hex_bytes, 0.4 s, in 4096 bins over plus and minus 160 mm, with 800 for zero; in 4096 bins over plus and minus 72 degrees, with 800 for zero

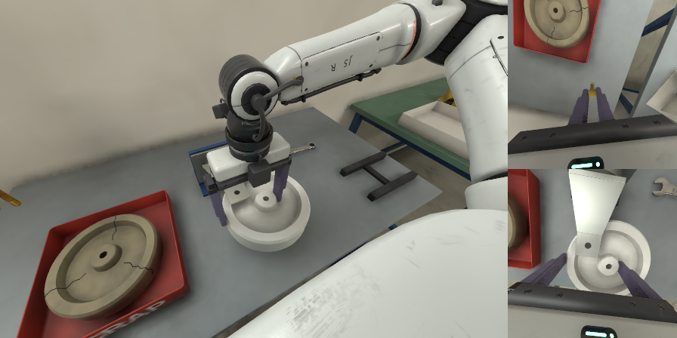R -6 348 224, 0 100 0, 89 0 45, 124. L -535 264 232, 0 100 0, -66 0 -75, 18. Base. Head -29 46. Camera 451, 0 71 70, 100 0 0

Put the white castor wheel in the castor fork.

8167DC7FE8008008001C5800800800800800800FF8800800800800800
